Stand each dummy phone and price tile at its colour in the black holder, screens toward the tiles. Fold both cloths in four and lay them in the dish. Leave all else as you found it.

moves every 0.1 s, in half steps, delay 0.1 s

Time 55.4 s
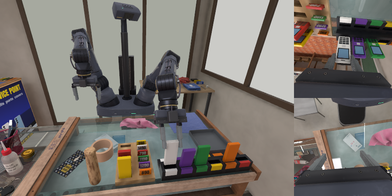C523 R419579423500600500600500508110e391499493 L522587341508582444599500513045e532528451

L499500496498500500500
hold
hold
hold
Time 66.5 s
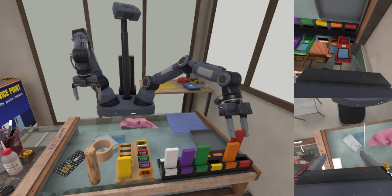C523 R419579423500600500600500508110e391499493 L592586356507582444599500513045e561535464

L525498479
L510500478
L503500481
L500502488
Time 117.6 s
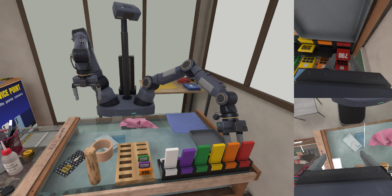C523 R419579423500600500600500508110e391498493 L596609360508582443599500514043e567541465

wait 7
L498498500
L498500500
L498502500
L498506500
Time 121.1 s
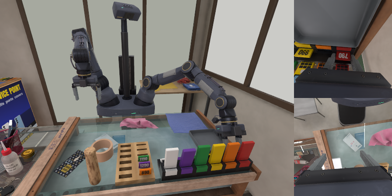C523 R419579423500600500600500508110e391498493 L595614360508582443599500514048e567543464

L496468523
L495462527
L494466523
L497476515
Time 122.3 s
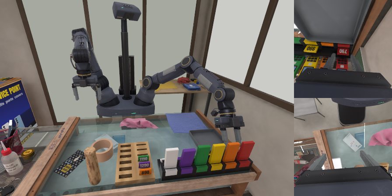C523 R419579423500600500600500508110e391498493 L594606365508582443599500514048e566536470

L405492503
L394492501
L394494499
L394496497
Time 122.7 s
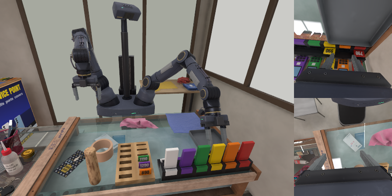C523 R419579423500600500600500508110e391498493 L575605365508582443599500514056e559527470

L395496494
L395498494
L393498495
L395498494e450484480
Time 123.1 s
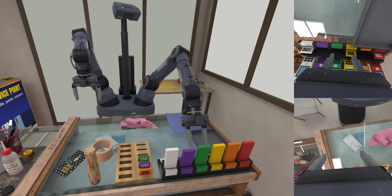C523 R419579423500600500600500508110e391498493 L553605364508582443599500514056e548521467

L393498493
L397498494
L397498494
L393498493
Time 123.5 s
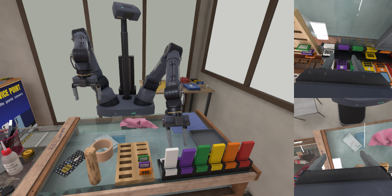C523 R419579423500600500600500508110e391498493 L532605363508582443599500514056e536517463

L397500492
L396498488
L400498485
L416498486
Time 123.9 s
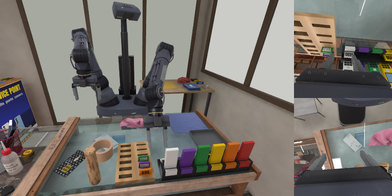C523 R419579423500600500600500508110e391498493 L510605361508582443599500514056e523516459

L441500490
L472510489
L494520487
L503526483
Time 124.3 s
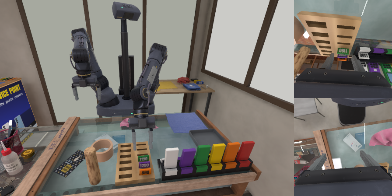C523 R419579423500600500600500508110e391498493 L496606358508582443599500514056e515518455

L505526483
L503524483
L503524485
L503514491
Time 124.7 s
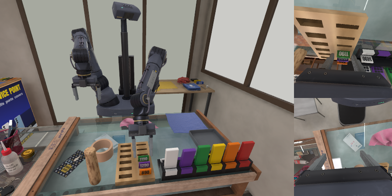C523 R419579423500600500600500508110e391498493 L497611354508582443599500514056e514522451

L502504498
hold
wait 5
L502500502500500500495
hold
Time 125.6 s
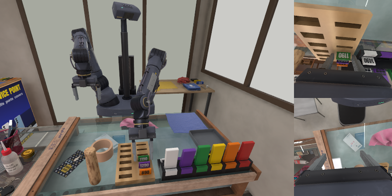C523 R419579423500600500600500508110e391498493 L497614352508582443599500514056e513524449

L500498502
hold
hold
L500498502500500500495
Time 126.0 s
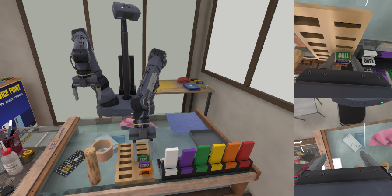C523 R419579423500600500600500508110e391498493 L497614352508582443599500514051e513524449

hold
L500500502498500500495
hold
L501500504500500500495
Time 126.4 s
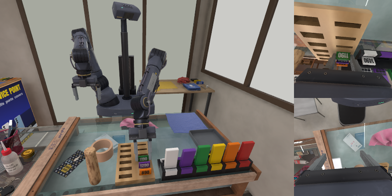C523 R419579423500600500600500508110e391498493 L497614352508582443599500514043e513524449

hold
L500500502500500500495
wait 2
L500490502
L500480502e515498503
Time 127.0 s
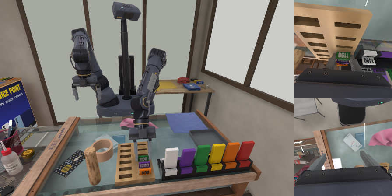C523 R419579423500600500600500508110e391498493 L497614352508582443599500513043e513524449

L500472502e515496505
L502472502
L507468503
L517466503
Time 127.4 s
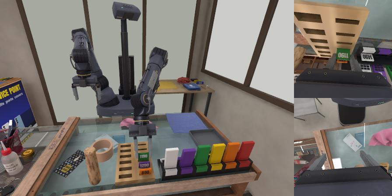C523 R419579423500600500600500508110e391498493 L497609352508582443599500513043e515523451

L541468505
L564476507
L585486509
L589494511
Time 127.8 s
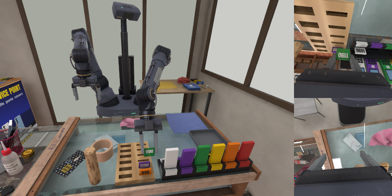C523 R419579423500600500600500508110e391498493 L505603353508582443599500513043e521520454

L593496510
L591494510
L589496511
L593494510
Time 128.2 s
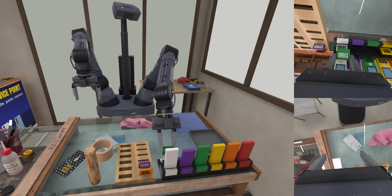C523 R419579423500600500600500508110e391498493 L524602354508582443599500513043e532520458

L591498508
L589500507
L569504502
L550506497
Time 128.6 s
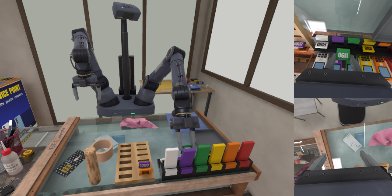C523 R419579423500600500600500508110e391498493 L543602356508582443599500513043e542523461

L528516495
L513524494
L501526496
L500518500
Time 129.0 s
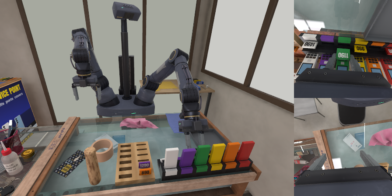C523 R419579423500600500600500508110e391498493 L551606354508582443599500513043e546526460

L498510502
L498504502
hold
hold
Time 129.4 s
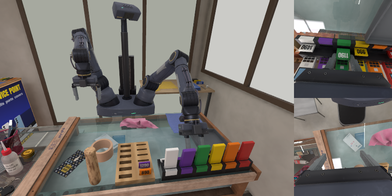C523 R419579423500600500600500508110e391498493 L551609354508582443599500513043e546527459

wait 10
L498500500
hold
L500504500
L500506500
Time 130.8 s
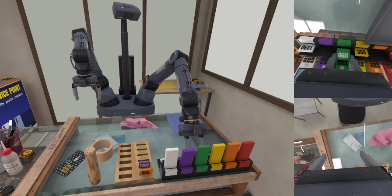C523 R419579423500600500600500508110e391498493 L551609354508582443599500513043e546527458

L500508502
L498508502
L498510502
L498510502
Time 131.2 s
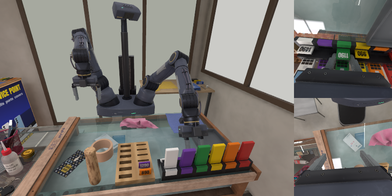C523 R419579423500600500600500508110e391498493 L551611353508582443599500513043e546528458

L498510502
L500510502
L500510502
L500510502
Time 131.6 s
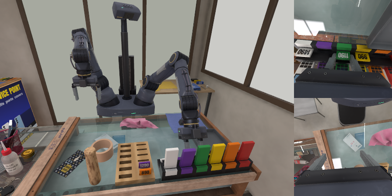C523 R419579423500600500600500508110e391498493 L551614353508582443599500513043e546529457

L498498502
hold
hold
hold
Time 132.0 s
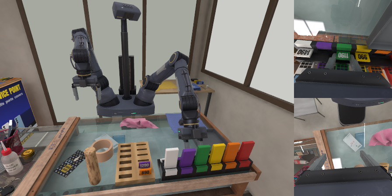C523 R419579423500600500600500508110e391498493 L551614354508582443599500513043e546529457

hold
hold
L500498502500500500510
L500498502500500500505
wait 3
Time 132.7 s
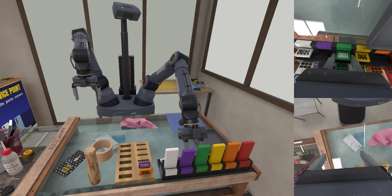C523 R419579423500600500600500508110e391498493 L551614354508582443599500513048e546529457

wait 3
L496484513
L496470521
L495460527
L494464525
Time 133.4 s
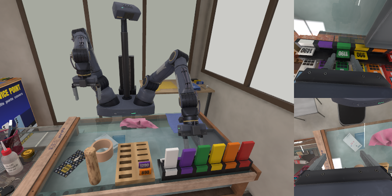C523 R419579423500600500600500508110e391498493 L551610356508582443599500514048e546527459

L497478517
L499492506
hold
hold
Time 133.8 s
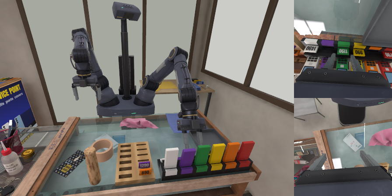C523 R419579423500600500600500508110e391498493 L550606359508582443599500513048e546523463

L478496502500500500508
L454494502
L427492501
L408492496
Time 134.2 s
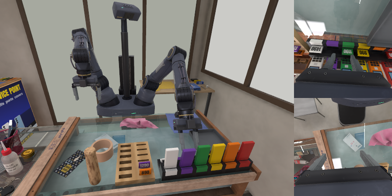C523 R419579423500600500600500508110e391498493 L544606359508582443599500513048e543522462

L399494492
L396498488
L398498486
L398498484
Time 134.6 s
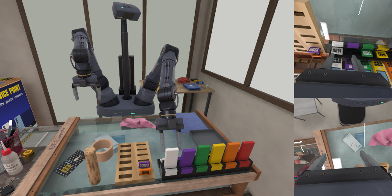C523 R419579423500600500600500508110e391498493 L523605357508582443599500513056e532519459

L401498481
L403498479
L424498481e461516474
L444500484
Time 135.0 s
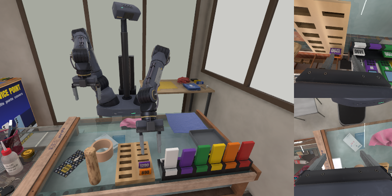C523 R419579423500600500600500508110e391498493 L502605352508582443599500513056e518520454

L475510484
L491520483
L505526483
L505526483
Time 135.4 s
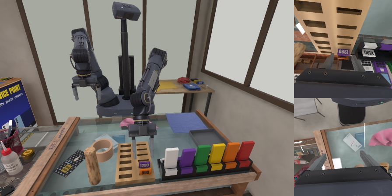C523 R419579423500600500600500508110e391498493 L497608349508582443599500514056e514524449

L503524483
L501522486
L503514491
hold
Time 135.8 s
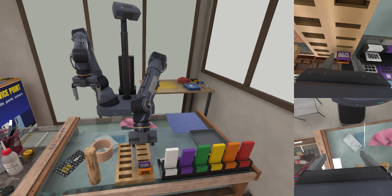C523 R419579423500600500600500508110e391498493 L498613345508582443599500513056e514529445

hold
hold
L498498502500500500495
hold
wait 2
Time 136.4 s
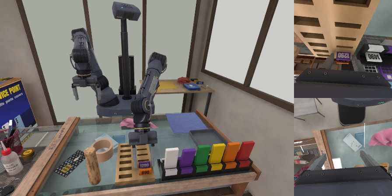C523 R419579423500600500600500508110e391498493 L498614345508582443599500513056e514529445

L500498502500500500495
hold
L502500502500500500495
hold
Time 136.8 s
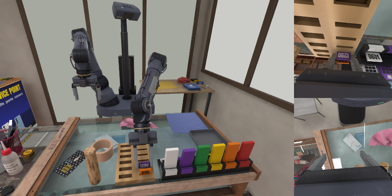C523 R419579423500600500600500508110e391498493 L498613345508582443599500513046e514529445

L500500502500500500495
hold
L500500502500500500495
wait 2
L500490502
L500480502
